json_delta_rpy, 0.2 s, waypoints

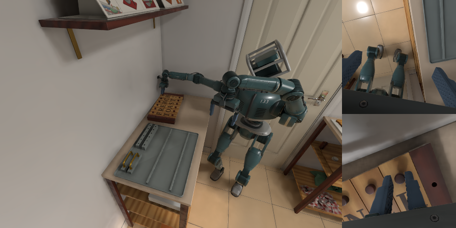R 167 -820 79, 6 -18 -98, -95 -31 0, 20. L 480 -34 359, 0 0 -100, 0 -100 0, 110. Base. Camera 1099 212 854, -57 -56 -60, -70 72 -1

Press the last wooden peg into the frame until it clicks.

{"right": {"position": {"x": 0.7, "y": -0.9, "z": 0.1}, "rotation": {"roll": 0.3, "pitch": -0.2, "yaw": 0.0}}, "left": {"position": {"x": 0.0, "y": -0.2, "z": 0.0}}, "base": {"forward": 0.1, "left": 0.1, "turn_left": 0.0}}
